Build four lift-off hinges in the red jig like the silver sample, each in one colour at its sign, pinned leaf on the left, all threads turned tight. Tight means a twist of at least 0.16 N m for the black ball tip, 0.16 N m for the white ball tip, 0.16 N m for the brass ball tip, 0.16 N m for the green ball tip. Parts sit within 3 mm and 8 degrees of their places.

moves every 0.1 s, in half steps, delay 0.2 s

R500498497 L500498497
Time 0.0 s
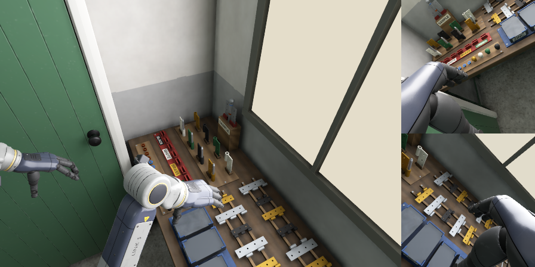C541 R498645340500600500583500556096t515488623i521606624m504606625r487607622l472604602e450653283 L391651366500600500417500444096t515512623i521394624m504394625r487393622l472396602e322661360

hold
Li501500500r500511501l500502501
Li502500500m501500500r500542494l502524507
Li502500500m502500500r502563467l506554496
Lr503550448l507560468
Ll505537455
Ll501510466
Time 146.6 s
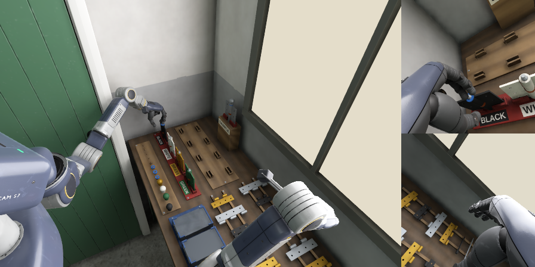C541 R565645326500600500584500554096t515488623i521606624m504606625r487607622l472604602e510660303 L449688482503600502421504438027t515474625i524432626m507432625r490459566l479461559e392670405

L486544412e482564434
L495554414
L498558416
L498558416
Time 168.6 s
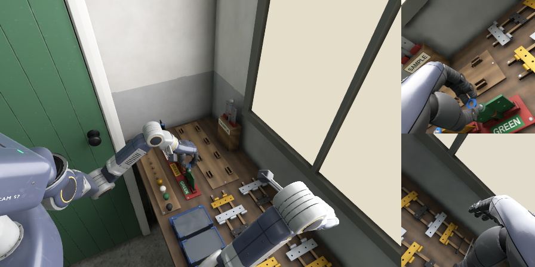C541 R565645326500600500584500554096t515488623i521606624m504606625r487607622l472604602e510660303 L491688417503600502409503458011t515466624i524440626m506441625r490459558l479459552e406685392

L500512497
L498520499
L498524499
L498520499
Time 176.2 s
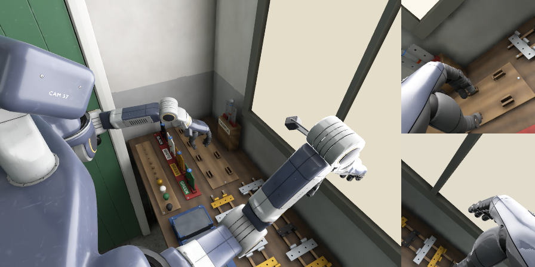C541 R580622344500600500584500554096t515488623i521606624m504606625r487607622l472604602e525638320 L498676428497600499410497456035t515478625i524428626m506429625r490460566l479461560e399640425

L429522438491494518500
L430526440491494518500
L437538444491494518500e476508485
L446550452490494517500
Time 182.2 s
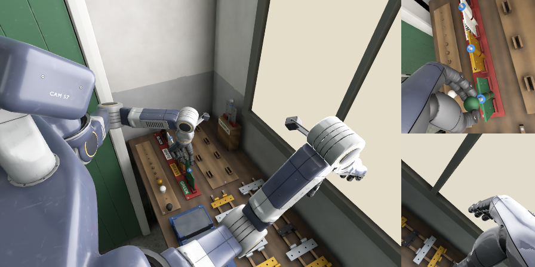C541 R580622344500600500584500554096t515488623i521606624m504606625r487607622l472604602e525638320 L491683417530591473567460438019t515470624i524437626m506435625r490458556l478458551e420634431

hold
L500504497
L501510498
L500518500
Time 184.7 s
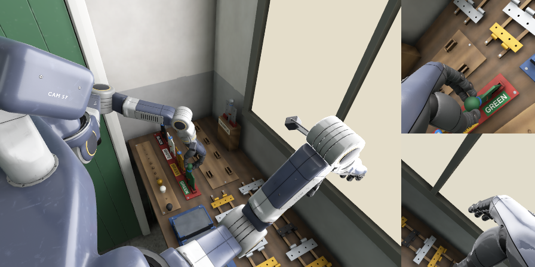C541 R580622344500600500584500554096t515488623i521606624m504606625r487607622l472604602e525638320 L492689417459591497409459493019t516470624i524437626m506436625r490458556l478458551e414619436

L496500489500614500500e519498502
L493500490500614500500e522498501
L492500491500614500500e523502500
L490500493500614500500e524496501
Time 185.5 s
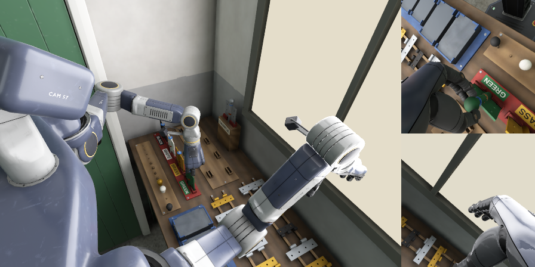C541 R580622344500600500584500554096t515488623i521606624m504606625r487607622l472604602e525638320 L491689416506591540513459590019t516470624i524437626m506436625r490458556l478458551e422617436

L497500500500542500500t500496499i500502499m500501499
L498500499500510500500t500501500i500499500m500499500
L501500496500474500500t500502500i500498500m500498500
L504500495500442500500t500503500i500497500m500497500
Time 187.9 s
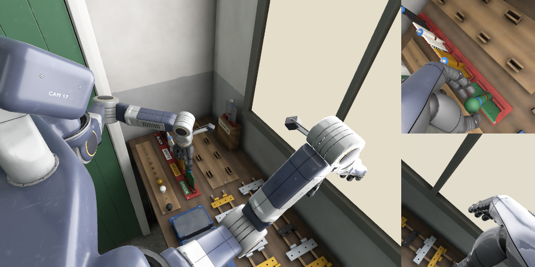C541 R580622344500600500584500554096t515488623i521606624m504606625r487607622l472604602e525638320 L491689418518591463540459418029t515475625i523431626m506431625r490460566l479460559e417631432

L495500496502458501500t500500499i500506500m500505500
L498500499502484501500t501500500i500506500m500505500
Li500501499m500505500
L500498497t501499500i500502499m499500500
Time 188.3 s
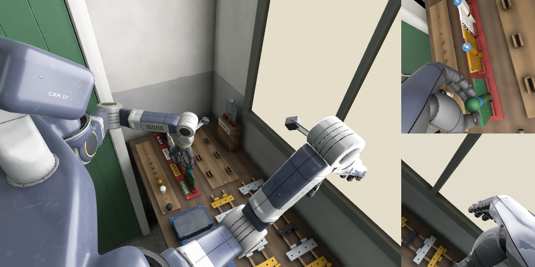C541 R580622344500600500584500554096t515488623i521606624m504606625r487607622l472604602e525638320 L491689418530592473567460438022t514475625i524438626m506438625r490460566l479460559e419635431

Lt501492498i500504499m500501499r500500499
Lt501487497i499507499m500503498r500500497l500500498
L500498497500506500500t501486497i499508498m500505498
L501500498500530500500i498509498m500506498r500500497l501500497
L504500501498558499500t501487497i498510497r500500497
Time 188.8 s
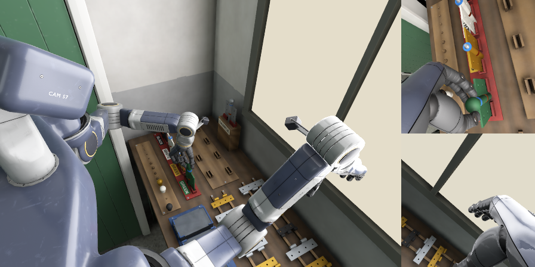C541 R580622344500600500584500554096t515488623i521606624m504606625r487607622l472604602e525638320 L491689418529592472566460436019t515472624i524438626m506438625r490460564l479460558e419635431

L506500502498584499500r500500497l501499498e488466513
L507500500500604500500t502485496r500500497l500500498
L507500498500612500500r500500497l500500498e486460512
L508500496500614500500l500500498
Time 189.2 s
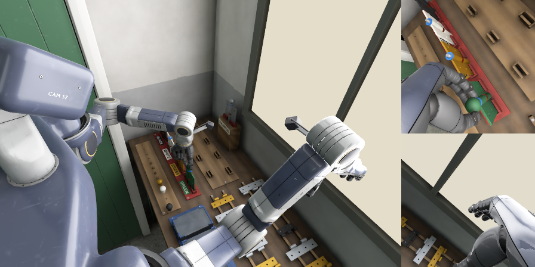C541 R580622344500600500584500554096t515488623i521606624m504606625r487607622l472604602e525638320 L491689418504591459510459409019t514473625i524439626m506439625r490460560l479460554e416629433

L508500493501614498500r500499498l500499498e490470507
L506500492501614498500e492472507
L504500491500614500500e496480505
L504500491500614500500t501485496r499499499l500499499e502482504
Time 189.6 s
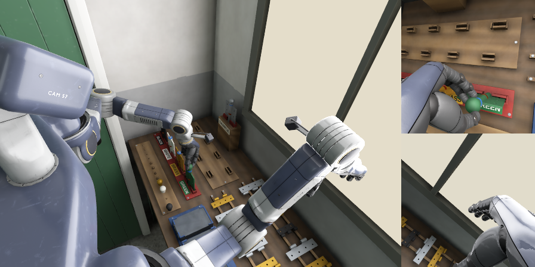C541 R580622344500600500584500554096t515488623i521606624m504606625r487607622l472604602e525638320 L492690418472591470438459433019t515473625i524439626m506439625r491459557l479459552e413621435

L503500490500614500500e505486504
L500500487501614498500e509492502
L497498488501614498500r500499499l500500499e512494501
L496500489500616500500e517500500
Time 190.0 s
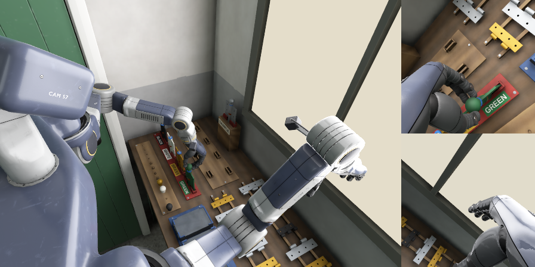C541 R580622344500600500584500554096t515488623i521606624m504606625r487607622l472604602e525638320 L492690417459591497409459493019t514473624i524439626m506439625r490458557l478458551e414618436

L494500491500616500500e522498501
L492500491500614500500e522498501
L490500493500614500500e523502500
L491500496500614500500e526500499
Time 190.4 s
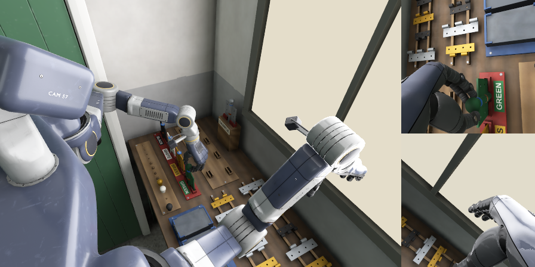C541 R580622344500600500584500554096t515488623i521606624m504606625r487607622l472604602e525638320 L492690416474591532442459571019t514473624i524439626m507439625r490458556l478458551e418617436

L490500497500614500500e524494501
L487500500500612500500e526496499
L490500503500596500500e520492500
L493500502500574500500t501488497i499507498m500504498r500499500
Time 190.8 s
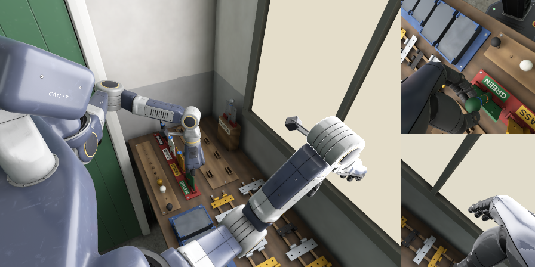C541 R580622344500600500584500554096t515488623i521606624m504606625r487607622l472604602e525638320 L491690416506591540514459590019t514473624i524439626m507439625r490458556l478458551e422616436

L496500502500542500500t500496499i500502499m500501499r500499500
L497500500500510500500t500501500i500499500m500499500r500501500
L501500498500474500500t500502500i500498500m500498500r500501500
L504500498500442500500t500503500i499497500m500497500
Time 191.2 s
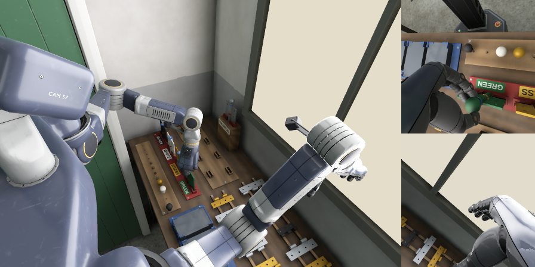C541 R580622344500600500584500554096t515488623i521606624m504606625r487607622l472604602e525638320 L491690416516591537536459584021t514473624i524438626m507438625r490457556l478458551e424615436

L506500499500414500500t501504500i500496500m500496500e490504500
L508498499500396500500t501504500i500493500m500493500r500500503l500501503
L508498499500388500500t501501500m500495500r500501503
L507498500501386498500t500499500i500497499r500501507l501502506e480502500
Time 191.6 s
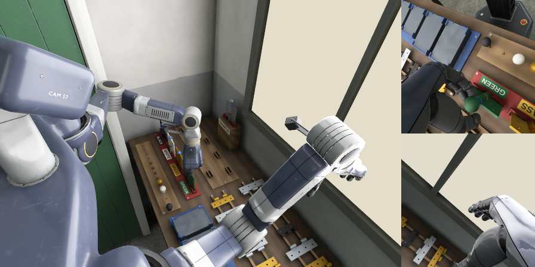C541 R580622344500600500584500554096t515488623i521606624m504606625r487607622l472604602e525638320 L491690417492591540483459590030t514478624i524433626m507433625r490458557l478459551e421617436

L506498502501386498500l501501503
L505498504500386500500t500499500
L503498502500386500500r500500502l500500502e486502499
L501498506500386500500r500500502
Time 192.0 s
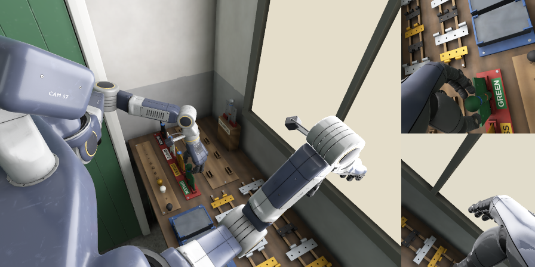C541 R580622344500600500584500554096t515488623i521606624m504606625r487607622l472604602e525638320 L492690417463591516417459537032t515477624i524430625m507430625r490459563l479460556e416618436

L501498506500386500500e490500500
L498500506500386500500r500500502l500500502
L496500505500386500500
L495498504500386500500l501500501e502516497
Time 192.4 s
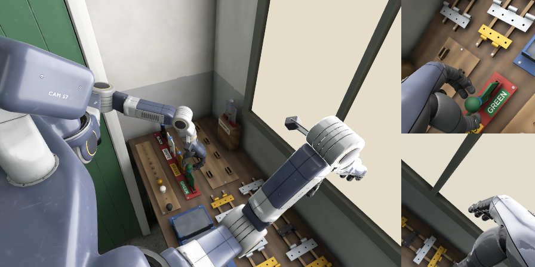C541 R580622344500600500584500554096t515488623i521606624m504606625r487607622l472604602e525638320 L492690417461591487414459471032t515477624i524430625m507430625r490459565l478461558e413618436

L494498505502386501500
L493498502502386501500e512520497
L492500501500386500500
L491500498500386500500e518530493
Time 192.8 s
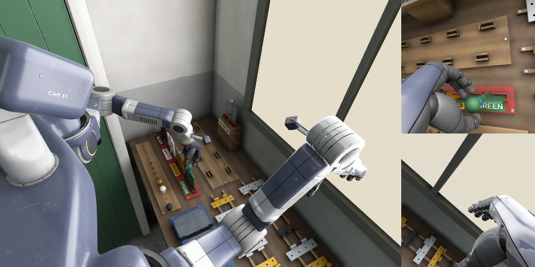C541 R580622344500600500584500554096t515488623i521606624m504606625r487607622l472604602e525638320 L492690418484591462465459416032t515477624i524430625m507430625r490459566l479461559e414623435

L490498497500386500500e522530491
L491498496502388501500t500495500i500503500m500504500e523534490
L492500494502404501500i500504500m500505500e521534489
L495500494500428500500t500495500i500504500m500505500e516528489
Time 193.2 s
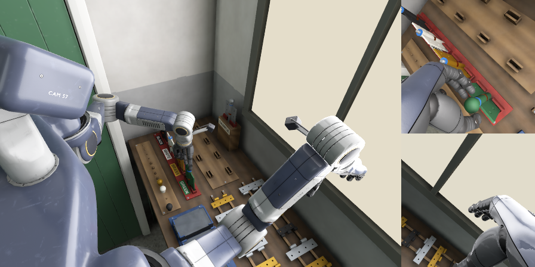C541 R580622344500600500584500554096t515488623i521606624m504606625r487607622l472604602e525638320 L491690418518591463541459418030t515476624i524430625m507431625r490459566l479461559e417630433

L495498496500458500500t501500500i500504500m500505500
Lt501501500i500504500m500505500
Li500504500m500505500
Li500504500m499500500
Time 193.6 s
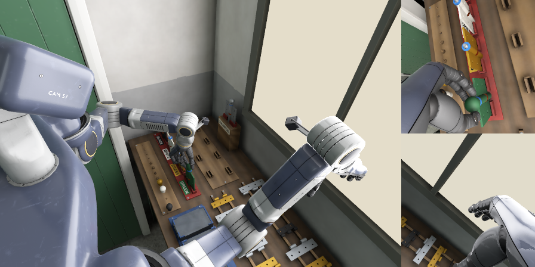C541 R580622344500600500584500554096t515488623i521606624m504606625r487607622l472604602e525638320 L491690418529591472567459437023t515474625i524436625m507437626r490459566l479461559e419634431

Li500505500
Lt500495499i499500500m500502499
L501498496500504500500t501490498i499502499m500505498r500500498l500500499
L502498497500528500500t501487497i499504498m500507498r500500497l500500497
L504500501500558500500m500506498
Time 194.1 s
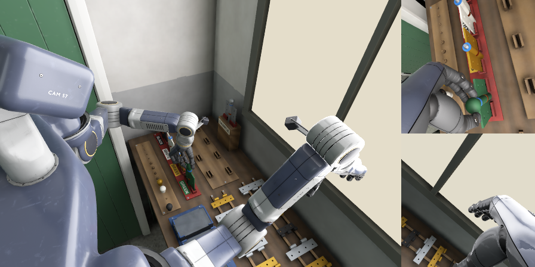C541 R580622344500600500584500554096t515488623i521606624m504606625r487607622l472604602e525638320 L491690418529591472566459436021t515473624i524437626m506438625r490459566l479461559e419634431

L506500502501584498500i499506498r500500497l501500497e488466513
L507498500501604498500r500500497
L508498499500612500500l501499498e486462512
L508500496500614500500r500500497l500500498
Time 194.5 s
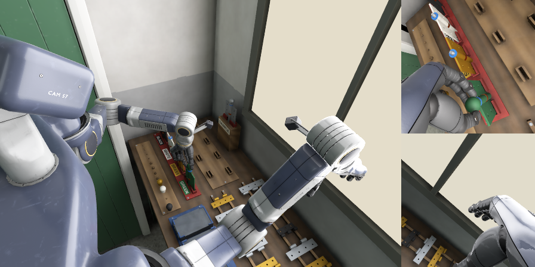C541 R580622344500600500584500554096t515488623i521606624m504606625r487607622l472604602e525638320 L491690418513591462529459413019t516473624i524438625m506439625r490459563l479461556e416627434

L508500493500614500500t499488497m500506498l500500498e490470507
L506498492500614500500t499489497r500500497l500500498e495470506
L506498492500614500500t499487497l500499498e499478504
L506500489500614500500t500486496i499507498m499507497r499499498e499484504
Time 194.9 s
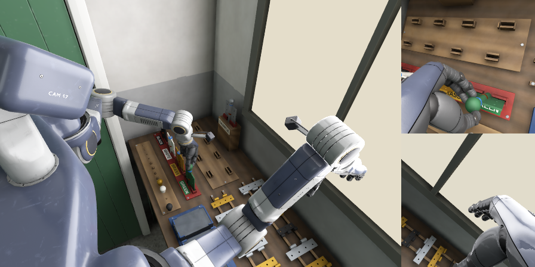C541 R580622344500600500584500554096t515488623i521606624m504606625r487607622l472604602e525638320 L492690418475591467446459427019t516473624i524438625m507439625r491460559l479460553e414620435

L502498487501614498500t500485496l500499499e506488502
L500498487501614498500r500499499e509492502
L498500489500614500500r500499499l500499499e512498501
L496500489500614500500e517500500
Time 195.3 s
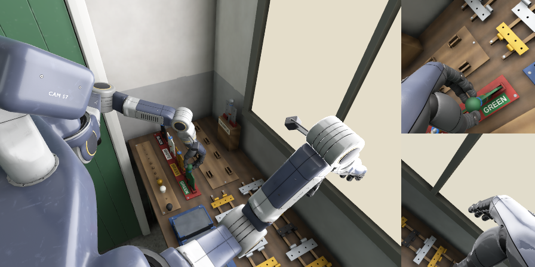C541 R580622344500600500584500554096t515488623i521606624m504606625r487607622l472604602e525638320 L492690417460591493410459483019t515472624i524438625m506439625r490459557l479459552e414617436

L494498488500614500500e520500500
L493498490500616500500r500499499e523502500
L490500493498616499500t499488497i499506498m500506498e523502500
L489500494498614499500t499489497m500505498e526500499
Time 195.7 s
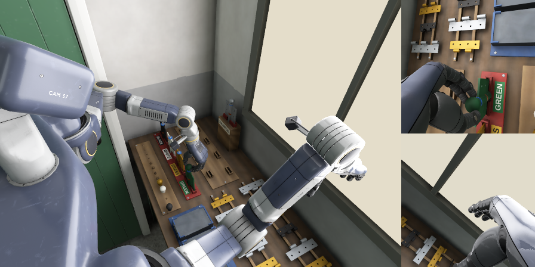C541 R580622344500600500584500554096t515488623i521606624m504606625r487607622l472604602e525638320 L492690416468591526429459557019t515472624i524438625m506440625r490458556l478458551e418617436

L490498497500614500500e527494501
L490500500500610500500t499490498i499505499e527490501
L492500501500596500500
L493500500500574500500t500493498i499504499m500504498
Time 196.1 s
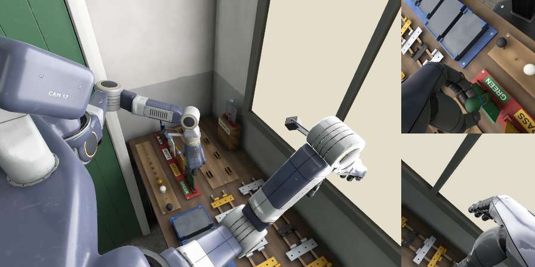C541 R580623344500600500584500554096t515488623i521606624m504606625r487607622l472604602e525638320 L491690416498591541496459591019t515472624i524438625m506439625r490457556l478458551e423616436

L496500499500542500500t500497499i500501499m500501499
L497500500500510500500t500501500i500499500m500499500
L501498498500474500500t500502500i500498500m500498500
L504498498502442501500t500503500i500497500m500497500e494500501
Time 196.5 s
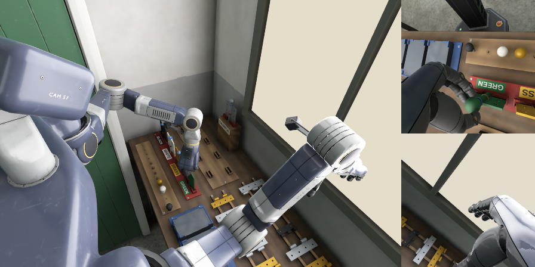C541 R580622344500600500584500554096t515488623i521606624m504606625r487607622l472604602e525638320 L491690416516591537536460584021t515473624i524437625m506438625r490457556l478458551e424615436

L506500499502414501500t500504500i500496500m500496500
L508500499500396500500t500502500i500495500m500493500r500500503l500502504e483508500
L508498499500388497500r500501504l500501503
L507498500501386498500t500499500r500502507l501502506e477502500
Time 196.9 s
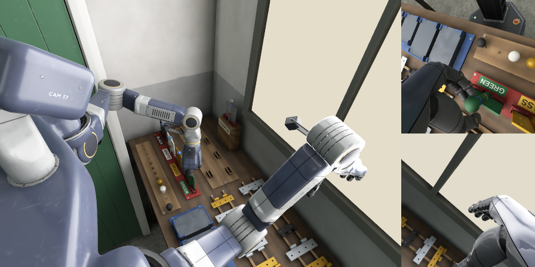C541 R580623344500600500584500554096t515488623i521606624m504606625r487607622l472604602e525638320 L492690416492591540483459590030t515477624i524432625m506433625r490457557l478459552e422617436

L506498502500386500500m501500500r500501504l500500503
L505498504500386500500r500499503l500500503e484496501
L505498504500386500500r500500502l500500502
L502498507500386500500
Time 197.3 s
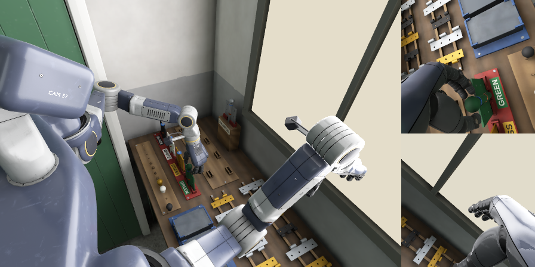C541 R580622344500600500584500554096t515488623i521606624m504606625r487607622l472604602e525638320 L492690417467591524426459554031t515476624i524430625m506430625r490459563l478460556e417617436

L501498506501386498500r500500502e488504499
L496500505501386498500r500500502l500500501
L495500506500386500500r500501501e498508499
L494498505500386500500r500501501e504512498
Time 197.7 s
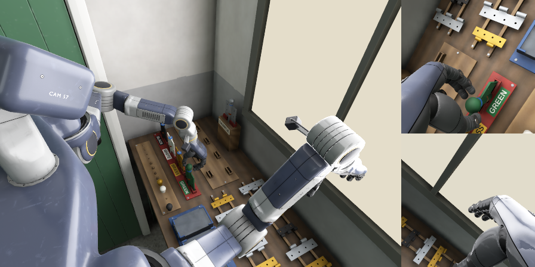C541 R580622344500600500584500554096t515488623i521606624m504606625r487607622l472604602e525638320 L492690417462591487413459471031t515476624i524430625m507430625r490459565l478460558e414618436

L494498505500386500500l501501501e510516497
L493498502500386500500e511524496
L493498500500386500500
L490500497500386500500e520530493
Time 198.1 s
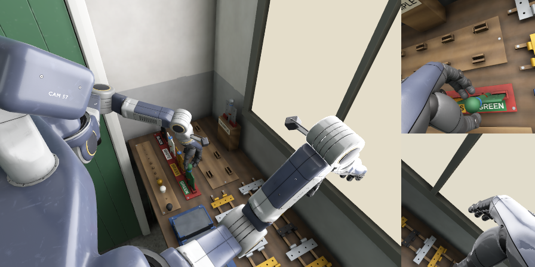C541 R580622344500600500584500554096t515488623i521606624m504606625r487607622l472604602e525638320 L492690418485591462465459416031t515476624i524430625m507430625r490460566l479461560e414621435

L490500497500386500500e523528493
L491498496500390500500t500496500i500504500m500504500e523534490
L492498494500406500500t500495500m500505500e521534489
L494500495500426500500t500495500i500505500m500505500e518528489
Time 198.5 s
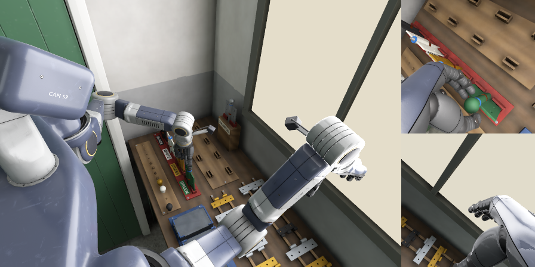C541 R580622344500600500584500554096t515488623i521606624m504606625r487607622l472604602e525638320 L491690418515591462532459414031t515476624i524431625m507431625r490460566l479461560e417628433

L496500495500458500500t500498500i500505500m500505500
L500500497500484500500t500501500i500505500m500505500
L498500499t501498500i500501500m500501500
Lt501491498i499501499m499502498r500500499l500500499
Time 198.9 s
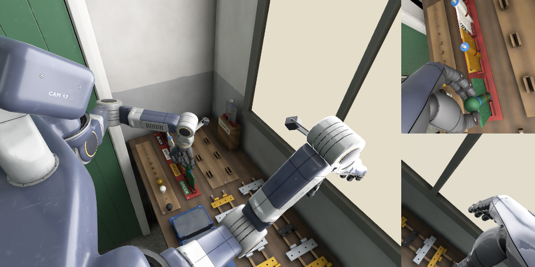C541 R580622344500600500584500554096t515488623i521606624m504606625r487607622l472604602e525638320 L491690418530591472566459437022t514473625i524436626m507436626r490460566l479461560e419632432

L500498497t502485496i499503498m499504497r500500497l500500497
Lt502483495i499505498m499506497l501500497
Lt502485496m500507498r500500497
Li499507498r500500497l501499497
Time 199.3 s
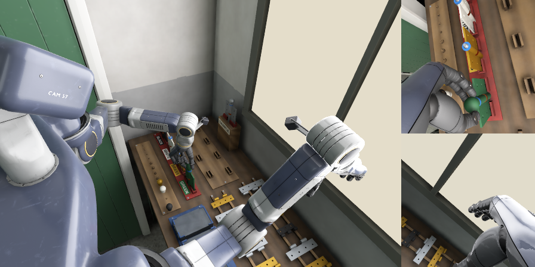C541 R580622344500600500584500554096t515488623i521606624m504606625r487607622l472604602e525638320 L491690418530591472566459437020t514471624i523436625m506436625r490460564l479461558e419633432

hold
Lm500507497r500500497l500500498
Lr499500497l500500498
hold
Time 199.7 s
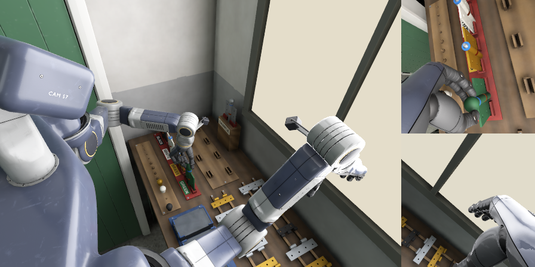C541 R580622344500600500584500554096t515488623i521606624m504606625r487607622l472604602e525638320 L491690418530591472566459437019t514471624i524437625m506437625r491460561l479460554e419632432

Lr500499497l500499498
hold
L499500502500516500500
L500500503502542501500r499499499l500499499
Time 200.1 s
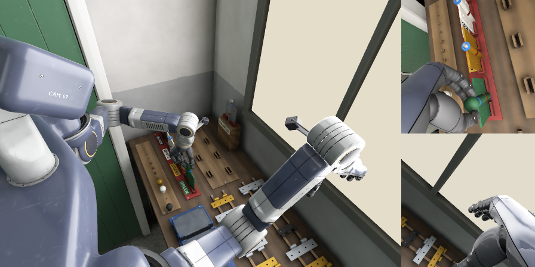C541 R580622344500600500584500554096t515488623i521606624m504606625r487607622l472604602e525638320 L491690418530591472566459437019t514471624i524437625m506437625r490459557l479460552e419632432

L503498502502572501500e494470511
L506498502500596500500
L506500502500610500500t500486496i499506499m500506498r500498499e486460512
L507500500500614500500
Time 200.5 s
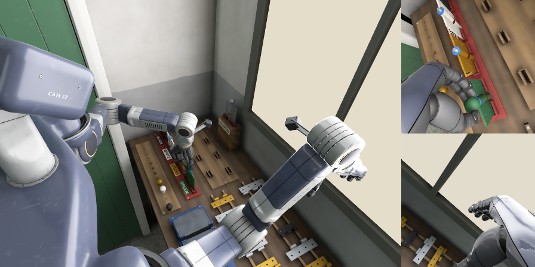C541 R580622344500600500584500554096t515488623i521606624m504606625r487607622l472604602e525638320 L491690418517591463537459417019t515471624i524437625m506437625r490459556l478459551e417627434

L508498496500614500500e490470507
L506500495501614498500e491472506
L506500492501614498500e494476505
L504500491500614500500e499480504
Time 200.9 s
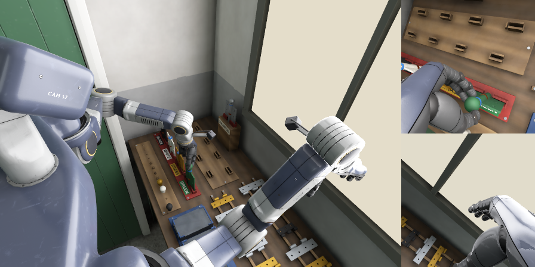C541 R580622344500600500584500554096t515488623i521606624m504606625r487607622l472604602e525638320 L492690418483591462462459417019t515471624i524437625m506437625r490457556l478459551e414620435

L503500490500614500500e503486502
L501500488501614498500e506490502
L498500489501614498500e512494501
L498500489500614500500e514500501
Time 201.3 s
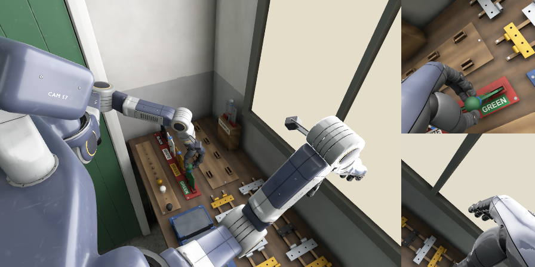C541 R580622344500600500584500554096t515488623i521606624m504606625r487607622l472604602e525638320 L492690417460591492410459483019t515471624i523437625m506437625r490457556l478459551e414616436

L497500490500614500500e517502500
L494500491500616500500e520504500
L492500491500616500500e523504500
L490500493500614500500e523502500
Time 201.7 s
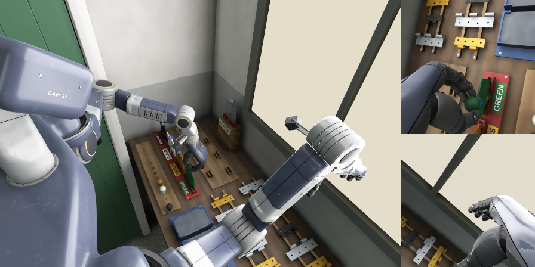C541 R580622344500600500584500554096t515488623i521606624m504606625r487607622l472604602e525638320 L492690417465591522423459549019t515471624i524437625m506437625r490457556l478459551e418616436

L489500494500614500500e523498500
L490500497500614500500t499486496i499506498e526496499
L490500500500604500500e523494500
L492500501500586500500e517492500
